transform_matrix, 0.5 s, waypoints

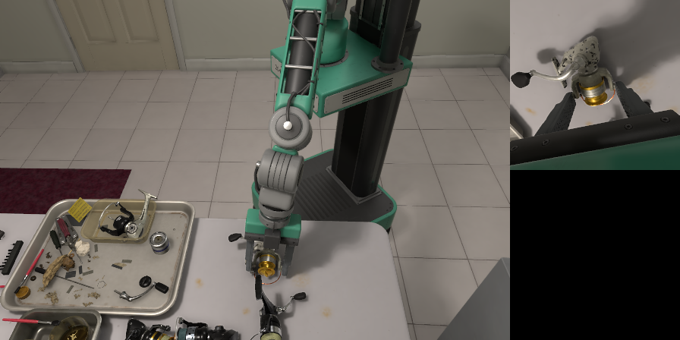R 500 467 30, 21 11 -97, -84 54 -12, 69. Camera 679 859 778, -28 -64 -71, -89 45 -6
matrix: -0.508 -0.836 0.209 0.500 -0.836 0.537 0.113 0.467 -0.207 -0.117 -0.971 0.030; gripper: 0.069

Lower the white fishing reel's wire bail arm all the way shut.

matrix: -0.452 -0.840 0.301 0.499 -0.727 0.542 0.422 0.464 -0.517 -0.028 -0.855 0.030; gripper: 0.059
